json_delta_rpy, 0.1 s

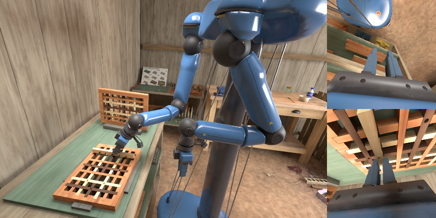R 502 -2 910, 49 -13 -86, 27 96 0, 13. L 183 198 942, 0 0 -100, 0 100 0, 24. Base. Camera 361 742 1472, -13 -91 -38, -99 11 6

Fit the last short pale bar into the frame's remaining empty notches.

{"right": {"position": {"x": 0.6, "y": 0.0, "z": -0.3}, "rotation": {"roll": -0.2, "pitch": -0.1, "yaw": 0.0}, "grip": 0.00}}
